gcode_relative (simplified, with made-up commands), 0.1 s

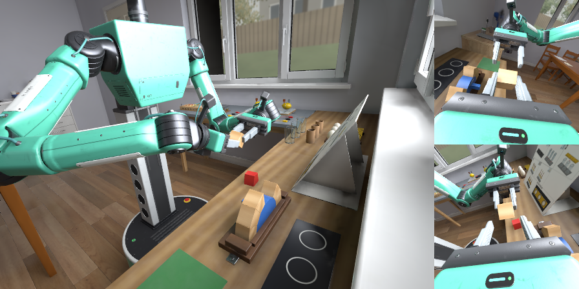R 526 -113 216, -4 92 -40, 99 -1 -13, 62. L 526 -41 205, -4 -99 -17, -99 2 12, 39. Base. Camera 867 -570 430, -59 72 -37, 79 61 -8

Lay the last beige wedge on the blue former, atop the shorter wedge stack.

T1 G91 G1 X0.1 Y2.8 Z-0.9
T2 G91 G1 X0.0 Y0.0 Z0.0 A0.0 B0.0 C0.0 S0.4
